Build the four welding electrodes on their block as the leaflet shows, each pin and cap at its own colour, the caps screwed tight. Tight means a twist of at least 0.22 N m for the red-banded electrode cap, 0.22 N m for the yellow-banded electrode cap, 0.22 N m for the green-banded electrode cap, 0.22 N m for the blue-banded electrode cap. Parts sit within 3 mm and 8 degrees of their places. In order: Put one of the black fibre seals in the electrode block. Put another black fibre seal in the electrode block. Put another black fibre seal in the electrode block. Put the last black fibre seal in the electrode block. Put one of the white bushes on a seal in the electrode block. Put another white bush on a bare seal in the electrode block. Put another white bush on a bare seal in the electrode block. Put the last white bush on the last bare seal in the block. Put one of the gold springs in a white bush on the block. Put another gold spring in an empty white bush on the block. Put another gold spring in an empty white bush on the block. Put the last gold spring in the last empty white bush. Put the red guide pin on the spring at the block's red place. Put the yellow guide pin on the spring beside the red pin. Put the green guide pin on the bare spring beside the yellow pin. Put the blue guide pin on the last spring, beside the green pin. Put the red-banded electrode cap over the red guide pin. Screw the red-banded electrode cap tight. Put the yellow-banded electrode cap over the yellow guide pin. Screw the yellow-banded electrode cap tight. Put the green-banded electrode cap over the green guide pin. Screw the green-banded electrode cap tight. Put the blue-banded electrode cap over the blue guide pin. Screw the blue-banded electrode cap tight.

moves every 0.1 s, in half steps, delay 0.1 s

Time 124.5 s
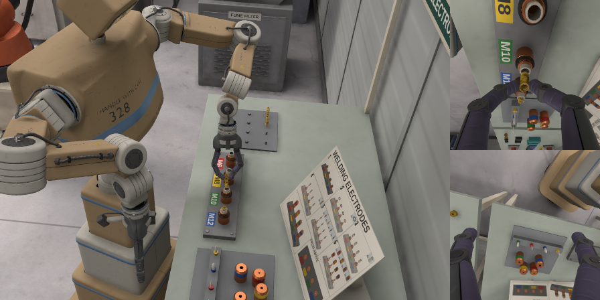C542 R461743430500600500488500599126t500426646i500574647e415653408 L513781536503593463600500506010t500513646i500486647e524697612

L500504500
L498502501500500500500
L497502503
hold
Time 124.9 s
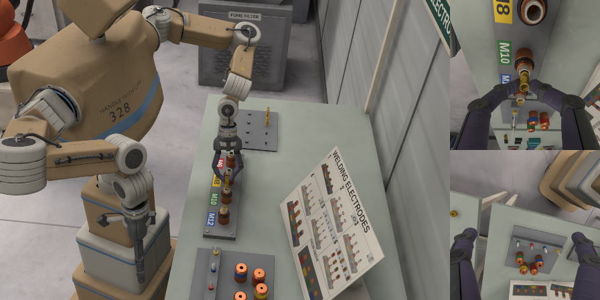C542 R461743430500600500488500599126t500426646i500574647e415653408 L514783536502593463600500506010t500513646i500486647e523698611

L500500504503500501500
L499500503507500501500
L498498496513500501500
L499498492520500502500
